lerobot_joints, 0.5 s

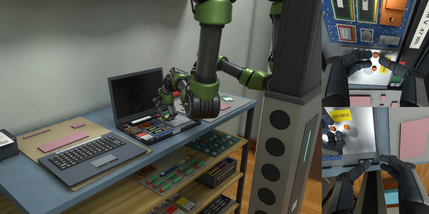R joints -8 -14 121 39 -96 110, 369 -115 937, 0 -1 -100, -8 -100 1, 20, tips 0 -19 146, 12 18 147, -12 18 147. L joints -37 1 95 -23 -62 -143, 459 -19 867, 0 0 -100, 100 -8 0, 12, tips 0 15 129, 12 -14 131, -12 -14 130. Torso joints 727. Base. Camera -412 984 1441, 62 -69 -36, -74 -67 2
{"right_j1.pos": -7.6, "right_j2.pos": -13.9, "right_j3.pos": 121.0, "right_j4.pos": 38.7, "right_j5.pos": -95.7, "right_j6.pos": 109.9, "right_grip.pos": 16, "right_thumb_x.pos": 0.0, "right_thumb_y.pos": -18.7, "right_thumb_z.pos": 145.8, "right_index_x.pos": 11.5, "right_index_y.pos": 18.1, "right_index_z.pos": 146.6, "right_middle_x.pos": -11.5, "right_middle_y.pos": 18.2, "right_middle_z.pos": 146.7, "left_j1.pos": -37.3, "left_j2.pos": 0.5, "left_j3.pos": 95.1, "left_j4.pos": -23.1, "left_j5.pos": -62.3, "left_j6.pos": -142.7, "left_grip.pos": 10, "left_thumb_x.pos": 0.0, "left_thumb_y.pos": 15.2, "left_thumb_z.pos": 129.3, "left_index_x.pos": 11.5, "left_index_y.pos": -14.3, "left_index_z.pos": 130.6, "left_middle_x.pos": -11.5, "left_middle_y.pos": -13.8, "left_middle_z.pos": 130.4, "t1.pos": 727.5, "forward.pos": 0.0, "left.pos": 0.0, "turn_left.pos": 0.0}

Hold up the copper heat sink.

{"right_j1.pos": -7.7, "right_j2.pos": -14.0, "right_j3.pos": 121.1, "right_j4.pos": 38.7, "right_j5.pos": -95.7, "right_j6.pos": 109.9, "right_grip.pos": 16, "right_thumb_x.pos": 0.0, "right_thumb_y.pos": -18.8, "right_thumb_z.pos": 145.8, "right_index_x.pos": 11.5, "right_index_y.pos": 18.2, "right_index_z.pos": 146.6, "right_middle_x.pos": -11.5, "right_middle_y.pos": 18.5, "right_middle_z.pos": 146.6, "left_j1.pos": -37.2, "left_j2.pos": 0.5, "left_j3.pos": 97.1, "left_j4.pos": -22.6, "left_j5.pos": -64.1, "left_j6.pos": -143.7, "left_grip.pos": 12, "left_thumb_x.pos": 0.0, "left_thumb_y.pos": 17.2, "left_thumb_z.pos": 129.3, "left_index_x.pos": 11.5, "left_index_y.pos": -16.3, "left_index_z.pos": 130.5, "left_middle_x.pos": -11.5, "left_middle_y.pos": -16.6, "left_middle_z.pos": 130.5, "t1.pos": 727.5, "forward.pos": 0.1, "left.pos": 0.1, "turn_left.pos": 0.0}
